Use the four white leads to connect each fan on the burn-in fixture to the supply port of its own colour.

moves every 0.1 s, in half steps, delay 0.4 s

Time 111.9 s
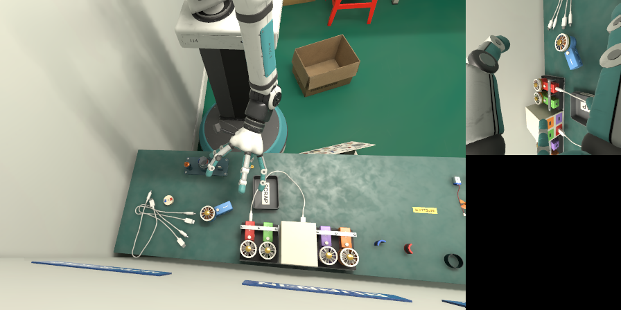C567 R476678302457554428579562500150t500419647i612463630m550568647r450568647l391465633e490547376

R448486511490544481500t500505500m494491500r507491500
R448486511490544483500t500506500m493491500r506491500
R448486511488544482500t500507500m493491500r506491500
R450486512488542482500t500507500m493491500r507491500
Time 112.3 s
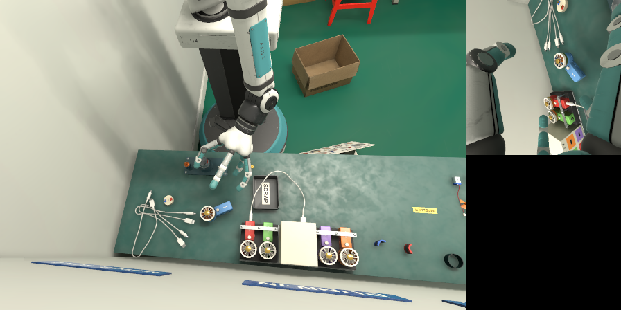C567 R465675305445557439582551473128t500428647i612463630m542558647r458558647l391465633e487545377

R452486513488542482500t500508500m493491500r507491500
R452486511488544482500t500508500m493491500r507491500
R453488509486544481500t500508499m493490497r507490497
R451492508485542483500t500508500m493490493r507490493
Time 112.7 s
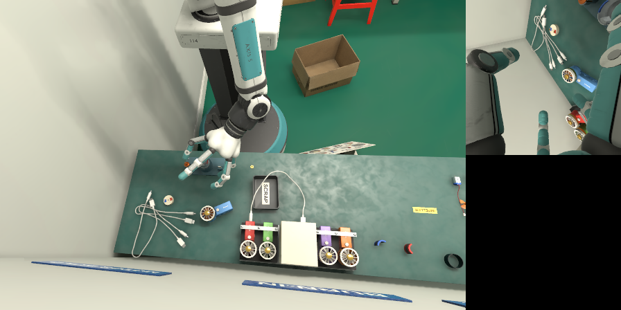C567 R454673307435561454574536443105t500435647i612463630m534547647r465547647l391465633e482543377

R452494507487542484500t500509500m493490490r507491490
R454498503487544484500t500510500m494492489r506492489
R455500504485544483500t500511495m494492492r506492492
R456504502485542483500t500511491m494492496r506492496
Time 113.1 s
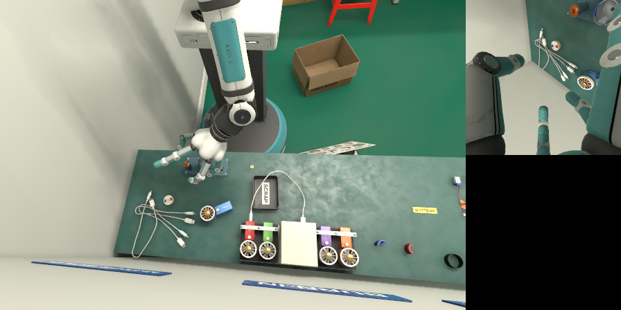C567 R443671309432566470555520419080t500445647i612463630m526536645r474536645l391465633e477541378

R455506499485542483500t500511488m495493498r505492498
R453510498485544483500t500510490r503495499
R456514497485544483500t500510495r502497500
R457516495485542483500t500509498r501499500
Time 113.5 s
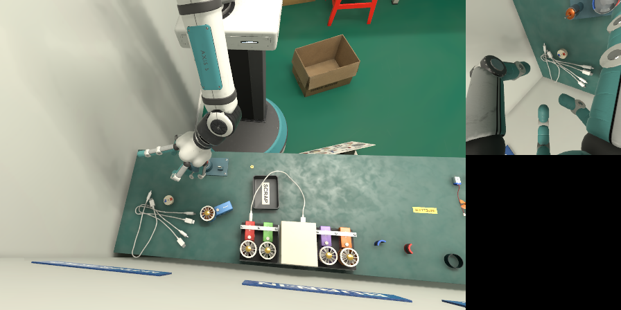C567 R434671310433573485527505404053t500458644i612463630m518525634r482525634l391465633e471541377

R455516495486542486500t500507499
R455518495486542486500t500495501m499499499r501499499l497499497
R455518493484544485500t500501500m500499500r500499500l498499498
R455518493484544485500t500503500
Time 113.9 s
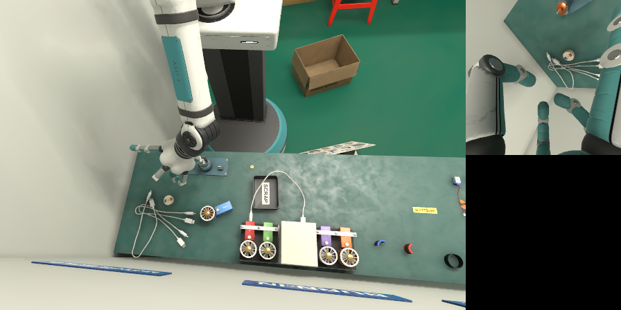C567 R424674309440580498494493400035t500471633i612463630m514519632r486519633l391465633e465543374

R455518495484542485500
R455520495484542485500l496499496
R455518495484544485500
R455518495484542485500
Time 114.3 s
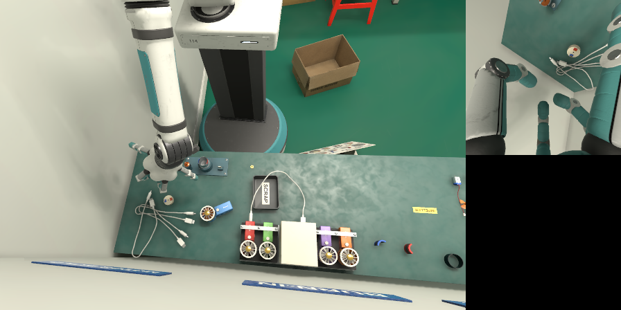C567 R415679308450586507461485409033t500473633i612463630m514519632r486518632l391465633e457547371

R457520494484542485500r500501500l498499498
R457522494484544487500
R459524494484544487500
R460526492484542485500l496499496
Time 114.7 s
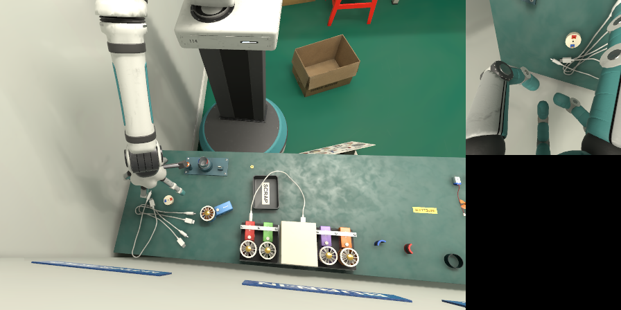C567 R406683306463592511432481429030t500477633i612463630m514518632r486518633l391465633e449551368

R464530492484542485500
R469536492484542485500
R474542490485542483500l498499498
R480542490487538484500
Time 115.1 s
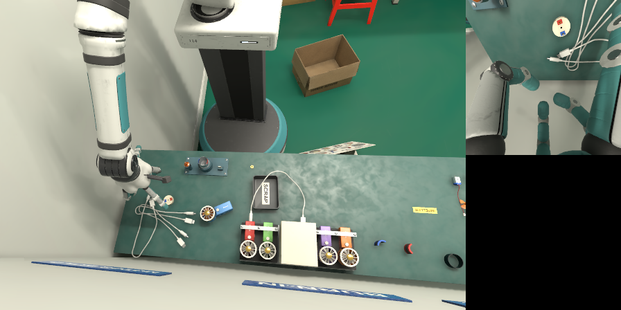C567 R396690304479597510409484461030t500477633i612463630m514518632r486519633l391464633e438558366

R484536491490534487500
R488528493491528490500l496499496
R491522494493520491500
R494514498496512494500
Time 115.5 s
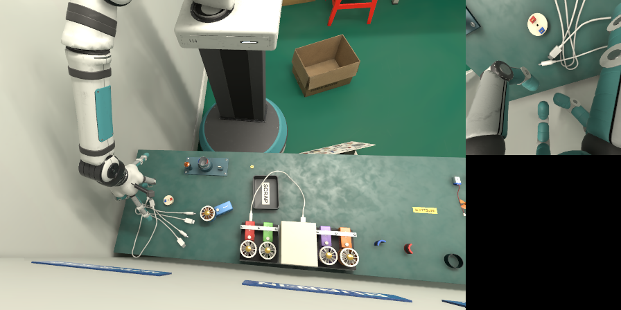C567 R391698301491600505401492489030t500477633i612463630m514518632r486519633l391465633e432564365

hold
hold
hold
R501498503
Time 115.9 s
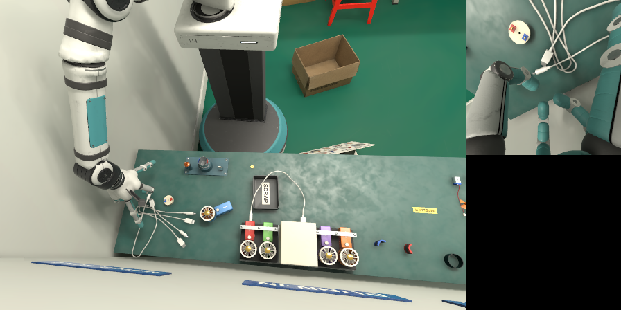C567 R389704299500600500400500509030t500477633i612463630m514518632r486519633l391465633e426571363

hold
R502498501
hold
R502498501
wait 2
R502520505500506500500
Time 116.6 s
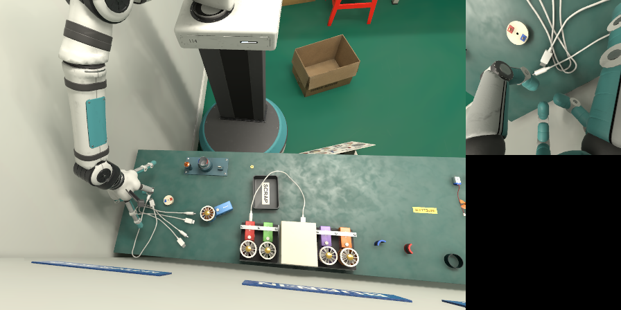C567 R389704299500600500400500509030t500477633i612463630m514518632r486519633l391465633e426571363

R503540508500512500500
R503552508500514500500
R501552507500514500500
R501550507500514500500
R500544504498512499500
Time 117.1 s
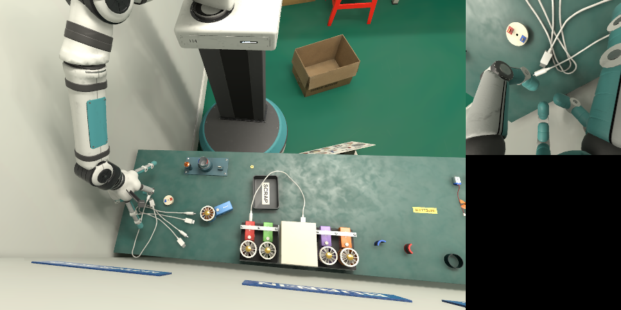C567 R390707300500600500401500512030t500477633i612463630m514518632r486519633l391465633e425574362

R501536503498510499500
R501526503499508502500
R502512501
Rl498499498
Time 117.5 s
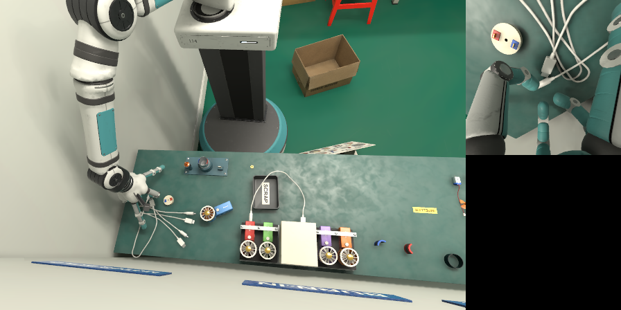C567 R390717301500600501402500522030t500477633i612463630m514518632r486519633l391465633e424579360

Rl497499498
Rt500499501
Rt500501500m499499500r501499500l496498496
Rt500504500m497497500r503496500l497499497
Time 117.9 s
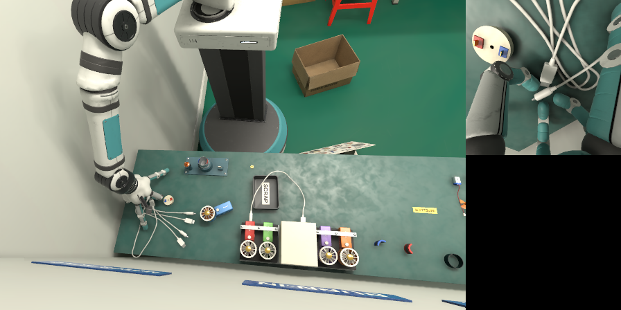C567 R390723301500600500404500527030t500478632i612463630m514518632r486519632l391465633e423584359

hold
Rt500504501m497497501r502496501
Rt500504501m498497501r502496501
Rt500504501m498496501r502496501
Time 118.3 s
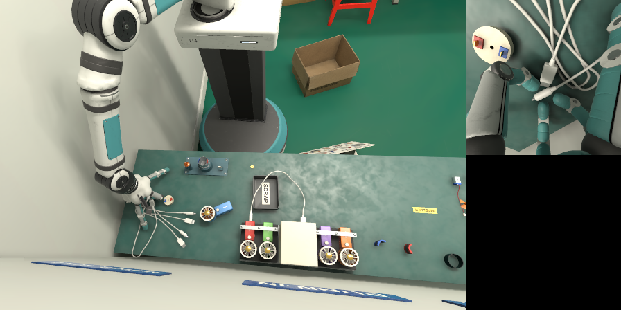C567 R390723301500600500404500527030t500478632i612463630m514518632r486519632l389464631e423584359

Rt500504500m497496500r503496500
Rt500505500m497496500r503496500
Rt500505500m497496500r503496500
Rt500499500m500499500r501500500
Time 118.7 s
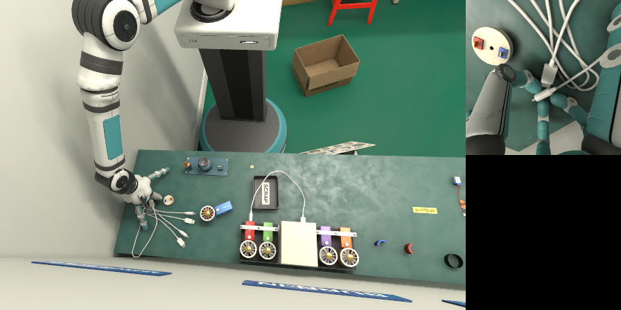C567 R390723300499600500404499527019t500483632i612463630m511515632r489514632l387463629e424584359

Rt500501498i499500501m499498498r501499498l502500502
Rt500503496i495502505m498497496r502497496l506502505
Rt500505497i494502505m498497497
Ri494502505r502497498l506502505
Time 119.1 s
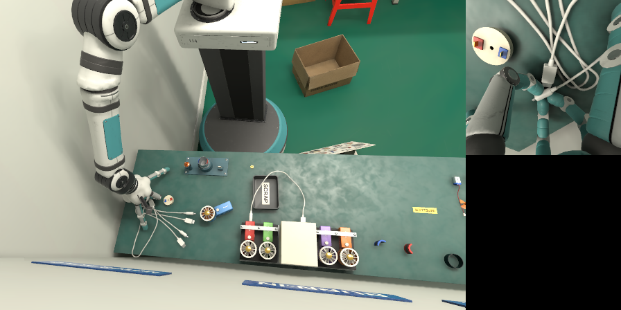C567 R390723300499600500404499527010t500488633i612463630m508511633r492511633l387463629e424583359

R500498504t500504498i494502505l506502505
R500494504i494502505
R500488504
R499482502i494502505l506502505
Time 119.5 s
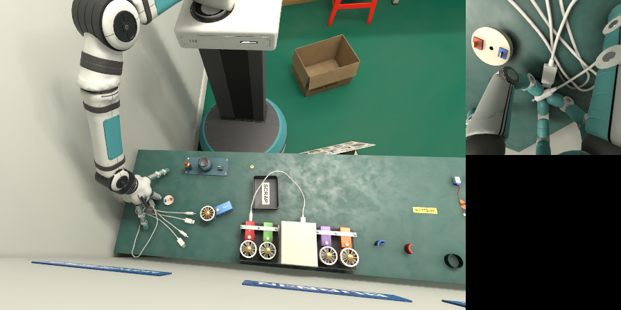C567 R390723300500600500404500527010t500488631i609465632m507511631r492510631l391465632e424584359

R499476502i494502505l506502504
R501470503i494502504l506502504
R501468503i497501502l506502504
R502480501i499500501l507502504
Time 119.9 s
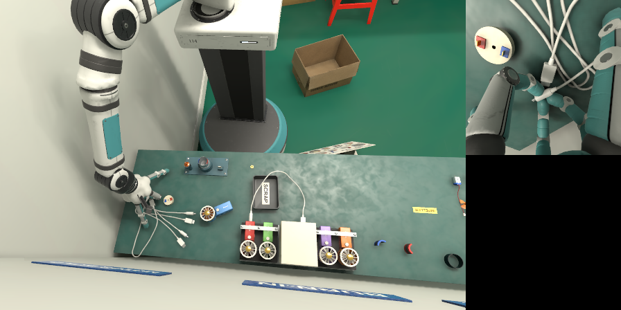C567 R390722301500600500404500527010t500488632i604466637m508511631r492511632l395466636e424582359

R500492500i498501501
hold
Ri499500501m499498499l504501502
R500494500500498500500i497501501
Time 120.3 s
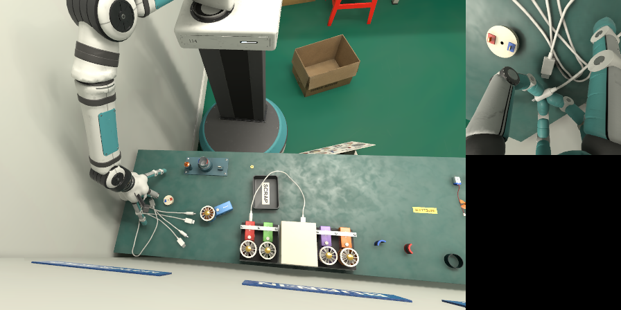C567 R390716301500600500404500527010t500488632i599468641m508511631r492511632l402468641e424578361

R505476498500486500500
R509456495498472499500i499500500m498497498l502501501
R512438492498462499500i497501501
R515426491500456500500i496501502
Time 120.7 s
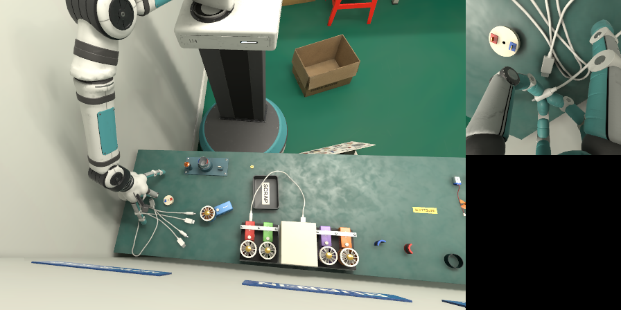C567 R390716301500600500404500527010t500488632i597469642m508511632r492511632l407470643e424578361

R515420489499452502500
R515420489499452502500
R515420489499450502500
R514420493499450502500
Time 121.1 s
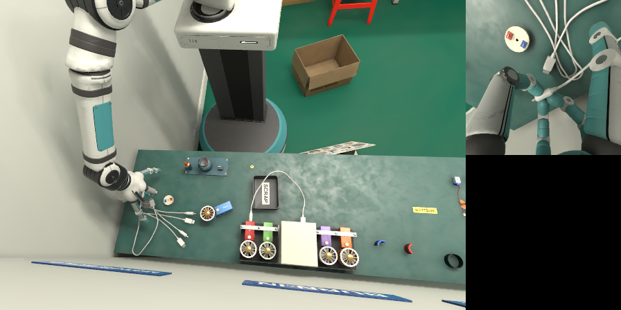C567 R392708299500600500400500509010t500488632i594469643m508511632r492511632l410471645e426572362

R511418500499452502500
R507414505499452502500
R505412509499450502500
R504412510499450502500
